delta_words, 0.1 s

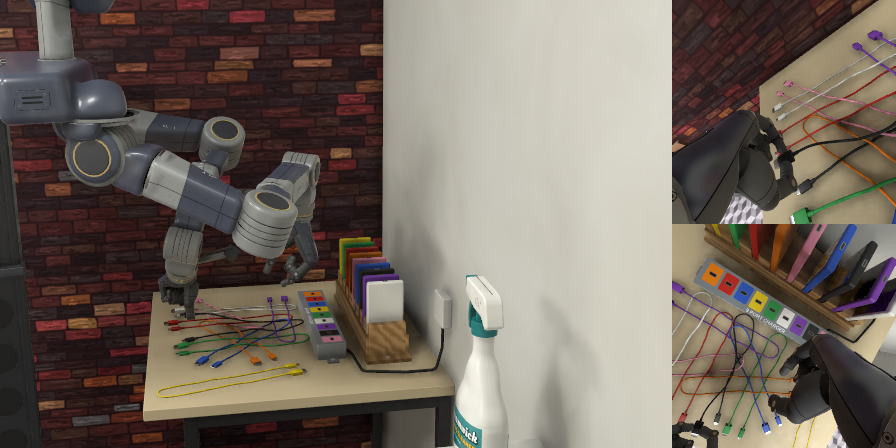R -126 586 1769, -66 75 3, 75 66 9, 17, tips 15 24 125, 15 69 126, 6 44 75, -10 40 66, -21 39 59. L -325 693 1814, 0 100 8, 30 8 -95, 4, tips 18 -32 107, 19 -59 108, 6 -44 66, -10 -41 59, -22 -40 54. Base. Camera 739, 0 26 97, 100 1 0

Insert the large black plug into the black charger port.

R right 32 up 20 near 24 tipnear 11 cw 2 tipright 2 open 1t500500500i500500500m500500500r500500500l500500500 L right 50 up 20 near 11 tipnear 4 cw 3 tipright 7 close 4t501493496i501507496m500500498r500499498l500499499 B500500500
